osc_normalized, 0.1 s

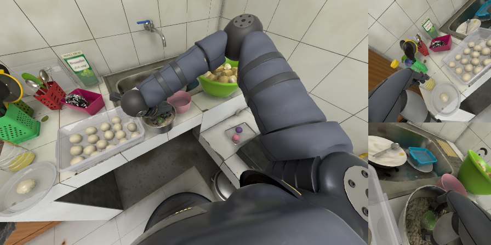R 480 -74 214, 2 1 -100, 69 -72 0, 30, tips 15 24 124, 21 71 126, 3 66 125, -10 37 59, -21 38 54. L 322 351 423, 0 0 -100, -100 0 0, 96, tips 15 12 123, 21 -106 124, 4 -106 125, -13 -107 122, -28 -104 102. Head -24 52. Camera 119 -31 637, 56 -25 -79, -41 -91 0

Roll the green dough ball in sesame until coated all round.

[0.000, 0.000, 0.000, 0.000, 0.000, 0.000, 0.45, 0.000, 0.000, 0.000, 0.000, 0.000, 0.000, 0.000, 0.000, 0.000, 0.000, 0.000, 0.000, 0.000, 0.000, 0.000, 0.000, 0.000, 0.000, 0.000, 0.000, 0.000, -1.00, 0.000, 0.000, 0.000, 0.000, 0.000, 0.000, 0.000, 0.000, 0.000, 0.000, 0.000, 0.000, 0.000, 0.000, 0.000, 0.000, 0.000]
